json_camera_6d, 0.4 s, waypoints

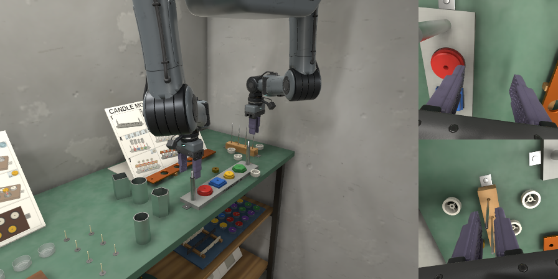R 203 -41 1245, 0 94 35, -63 28 -72, 20. L -68 113 971, 0 93 36, -71 -25 66, 62. Base. Camera 521, 0 -94 -35
{"right": {"position": [0.203, -0.041, 1.245], "rotation": [0.773, 0.222, -0.594, -0.634, 0.275, -0.723], "gripper": 0.020}, "left": {"position": [-0.068, 0.113, 0.971], "rotation": [-0.708, 0.253, -0.659, -0.706, -0.252, 0.661], "gripper": 0.062}, "base": [0.000, 0.000, 0.000]}

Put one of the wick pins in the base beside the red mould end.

{"right": {"position": [0.203, -0.040, 1.245], "rotation": [0.773, 0.222, -0.594, -0.634, 0.276, -0.722], "gripper": 0.020}, "left": {"position": [-0.213, 0.094, 0.938], "rotation": [-0.826, 0.196, -0.529, -0.564, -0.290, 0.773], "gripper": 0.062}, "base": [0.000, 0.000, 0.000]}
